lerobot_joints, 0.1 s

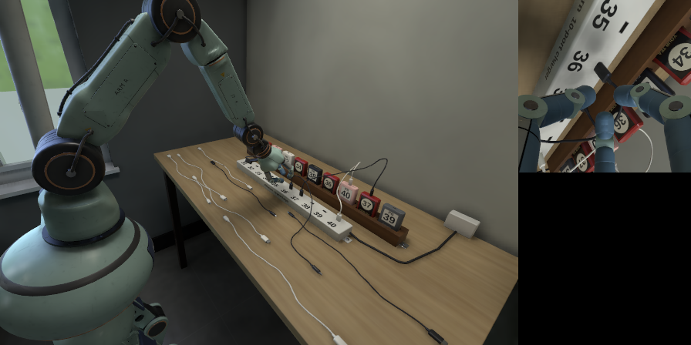R joints 3 31 117 4 -12 -8, 591 -31 107, 63 -5 -78, 78 4 62, 20, tips 0 -18 146, 16 9 146, -15 9 147. Torso joints 314. Base. Camera 29 -621 556, 53 70 -48, 81 -59 3
{"j1.pos": 2.5, "j2.pos": 31.5, "j3.pos": 116.5, "j4.pos": 4.2, "j5.pos": -11.5, "j6.pos": -8.3, "grip.pos": 14, "thumb_x.pos": 0.0, "thumb_y.pos": -17.8, "thumb_z.pos": 146.4, "index_x.pos": 15.7, "index_y.pos": 9.2, "index_z.pos": 146.4, "middle_x.pos": -15.4, "middle_y.pos": 9.0, "middle_z.pos": 146.6, "t1.pos": 314.4, "forward.pos": 0.0, "left.pos": 0.0, "turn_left.pos": 0.0}

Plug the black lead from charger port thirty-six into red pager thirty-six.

{"j1.pos": 3.1, "j2.pos": 27.2, "j3.pos": 118.5, "j4.pos": -2.2, "j5.pos": -7.1, "j6.pos": -10.7, "grip.pos": 14, "thumb_x.pos": 0.0, "thumb_y.pos": -17.8, "thumb_z.pos": 146.9, "index_x.pos": 16.1, "index_y.pos": 9.3, "index_z.pos": 146.5, "middle_x.pos": -15.3, "middle_y.pos": 8.8, "middle_z.pos": 146.9, "t1.pos": 314.4, "forward.pos": 0.0, "left.pos": 0.0, "turn_left.pos": 0.0}
